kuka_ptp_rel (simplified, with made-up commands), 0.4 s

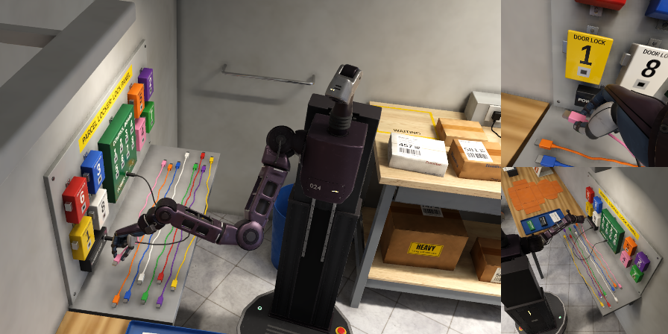R joints 42 2 65 97 -25 -65 24, 457 -547 977, 51 -8 -86, -2 -100 8, 3, tips 13 29 104, 13 51 105, 6 38 54, -8 35 48, -18 35 43. Torso joints 743. Base. Camera 1429 54 2152, -79 -18 -59, -28 96 8

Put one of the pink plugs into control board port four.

PTP_REL {A1 1.97, A2 -2.86, A3 -9.00, A4 16.20, A5 -17.75, A6 -11.83, A7 5.76}
GRIP(0.0)
SET_thumb({thumb_x 1.2, thumb_y 4.1, thumb_z -2.1})
SET_index({index_x 1.1, index_y -3.5, index_z -2.0})
SET_ring({ring_x 0.4, ring_y 1.0, ring_z -0.9})
SET_torso({t1 -1.5})
